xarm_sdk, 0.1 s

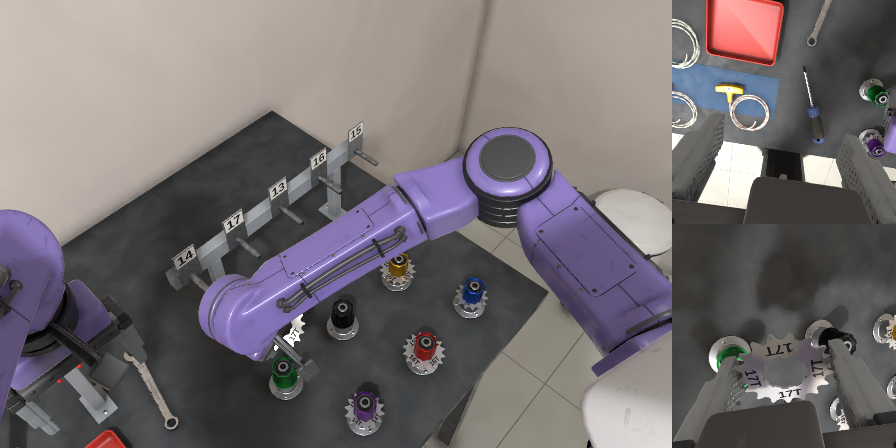R 526 -135 933, 21 -38 -90, 12 -90 41, 72. L 529 106 1129, 0 0 -100, 0 -100 0, 94. Camera 172 101 1686, 44 -45 -78, -72 -69 -1
right.set_servo_cartesian([526.2, -135.0, 932.7, 155.6, -8.2, 11.3])
right.set_gripper_position(647)
left.set_servo_cartesian([529.3, 106.3, 1129.4, 180.0, 0.0, 0.0])
left.set_gripper_position(850)

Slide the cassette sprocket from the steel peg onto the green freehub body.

right.set_servo_cartesian([512.0, -124.2, 925.3, 164.5, -2.8, 2.4])
right.set_gripper_position(525)
left.set_servo_cartesian([529.0, 106.4, 1129.1, 180.0, 0.0, 0.0])
